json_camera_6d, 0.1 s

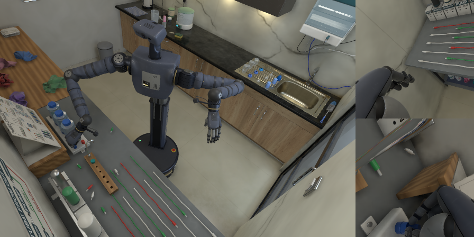R -691 176 1323, -40 48 78, -50 61 -62, 0, tips 15 37 124, 16 56 125, 7 45 63, -10 43 56, -22 41 51. L 170 82 1127, -11 67 74, -9 -75 66, 96, tips 15 12 123, 21 -106 124, 4 -106 125, -13 -107 122, -28 -104 102. Base. Camera 2079, 11 -67 -74
{"right": {"position": [-0.691, 0.176, 1.323], "rotation": [0.773, 0.634, 0.001, -0.495, 0.606, -0.623], "gripper": 0.000, "thumb": [0.015, 0.037, 0.124], "index": [0.016, 0.056, 0.125], "middle": [0.007, 0.045, 0.063], "ring": [-0.010, 0.043, 0.056], "little": [-0.022, 0.041, 0.051]}, "left": {"position": [0.170, 0.082, 1.127], "rotation": [-0.990, -0.008, -0.139, -0.087, -0.746, 0.660], "gripper": 0.096, "thumb": [0.015, 0.012, 0.123], "index": [0.021, -0.106, 0.124], "middle": [0.004, -0.106, 0.125], "ring": [-0.013, -0.107, 0.122], "little": [-0.028, -0.104, 0.102]}, "base": [0.000, 0.000, 0.000]}

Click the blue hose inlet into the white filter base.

{"right": {"position": [-0.693, 0.172, 1.320], "rotation": [0.773, 0.634, 0.002, -0.496, 0.606, -0.622], "gripper": 0.000, "thumb": [0.016, 0.049, 0.120], "index": [0.017, 0.048, 0.122], "middle": [0.006, 0.045, 0.064], "ring": [-0.010, 0.043, 0.056], "little": [-0.022, 0.041, 0.051]}, "left": {"position": [0.169, 0.082, 1.127], "rotation": [-0.990, -0.007, -0.138, -0.087, -0.746, 0.660], "gripper": 0.096, "thumb": [0.015, 0.012, 0.123], "index": [0.021, -0.106, 0.124], "middle": [0.004, -0.106, 0.125], "ring": [-0.013, -0.107, 0.122], "little": [-0.028, -0.104, 0.102]}, "base": [0.000, 0.000, 0.000]}
